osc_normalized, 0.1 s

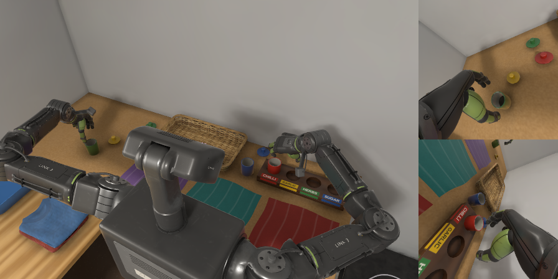R 578 -74 110, 48 1 -88, -3 100 0, 70, tips 15 4 125, 24 89 126, 7 89 126, -10 40 66, -21 39 60. L 333 683 112, 0 0 -100, -85 -52 0, 72, tips 15 -3 124, 24 -90 126, 6 -90 125, -10 -40 66, -21 -39 60. Base. Camera -290 -307 971, 63 41 -66, 51 -86 -5

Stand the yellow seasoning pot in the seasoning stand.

[0.041, -0.096, -0.001, 0.000, 0.000, 0.000, -0.46, 0.000, 0.000, 0.000, 0.000, 0.000, 0.000, 0.000, 0.000, 0.000, 0.000, 0.000, 0.000, 0.000, 0.000, 0.000, 0.000, 0.000, 0.000, 0.000, 0.000, 0.000, -0.49, 0.000, 0.000, 0.000, 0.000, 0.000, 0.000, 0.000, 0.000, 0.000, 0.000, 0.000, 0.000, 0.000, 0.000, 0.000, 0.000, 0.000, 0.000]
